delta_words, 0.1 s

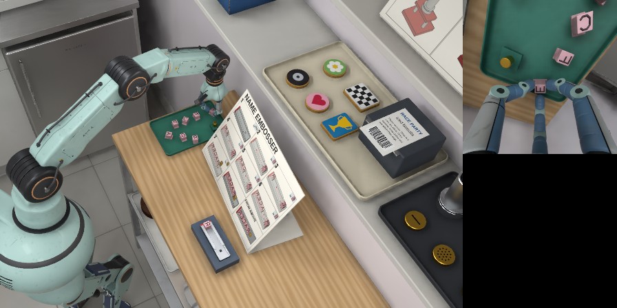R 7 1513 1296, 0 100 0, -40 0 92, 22, tips 0 -18 147, 17 10 147, -17 10 147. Base. Camera 1544, 4 81 59, 100 -5 0

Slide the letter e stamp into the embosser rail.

R close 4t500502499i498499499m502499499
